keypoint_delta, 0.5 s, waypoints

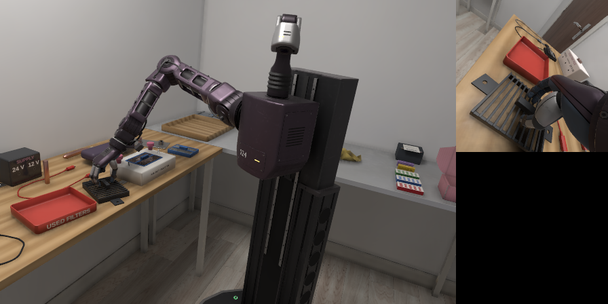R -363 505 988, 0 100 0, -73 0 -68, 33, tips 12 17 104, 20 64 105, 5 60 105, -8 34 54, -18 34 48. Base. Camera 543, 4 34 94, 99 -11 0

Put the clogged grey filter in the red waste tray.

R505413513497500496506501505t500504500i500496500m500498500r500500502l501499502 B500500500
